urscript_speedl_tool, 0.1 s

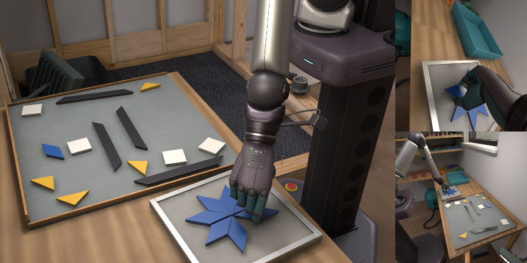R 115 615 624, 0 100 3, -27 3 -96, 18, tips 15 24 125, 15 70 125, 6 44 67, -10 41 60, -22 40 54. Base. Camera 650, 0 57 83, 100 0 0

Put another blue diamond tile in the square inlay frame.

speedl(in_tool([-0.006, -0.003, 0.000, 0.00, 0.00, 0.00]), a=5)
rq_move(245)
set_thumb([0.000, 0.000, 0.000])
set_index([0.000, 0.000, 0.000])
set_middle([0.000, 0.000, 0.000])
set_ring([0.000, 0.000, 0.000])
set_little([0.000, 0.000, 0.000])
set_base([0.000, 0.000, 0.00])
